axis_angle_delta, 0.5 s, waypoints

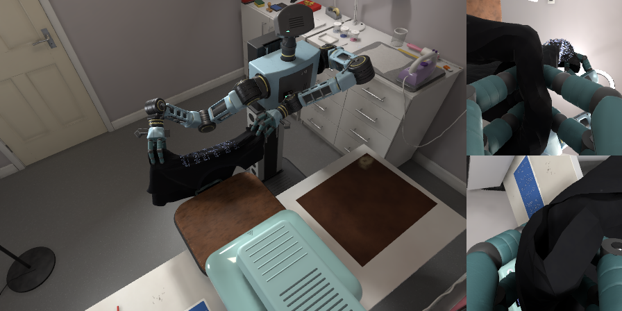R 118 -718 1092, 68 -40 -61, -52 32 -79, 1, tips 18 -5 132, 19 12 132, -19 10 132, -19 -6 132. L 204 -293 1076, 5 -98 -19, 1 -19 98, 0, tips 18 0 128, 19 -16 129, -19 -18 130, -19 0 128. Camera 995 -825 1991, -59 31 -74, 53 85 -7

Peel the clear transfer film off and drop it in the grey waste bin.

right position: 7.9 -0.9 -1.1; rotation: -0.20 -0.23 0.95 6.8; gripper: 0.0; thumb: 0.0 2.6 -1.7; index: 0.0 -3.7 -2.5; middle: 0.0 -3.6 -2.5; ring: 0.0 3.5 -2.6
left position: 5.4 -0.5 -1.7; rotation: 0.04 -0.11 -0.99 0.2; gripper: 0.0; thumb: 0.0 -1.5 -0.9; index: 0.0 2.8 -1.5; middle: 0.0 2.9 -1.6; ring: 0.0 -2.5 -1.8
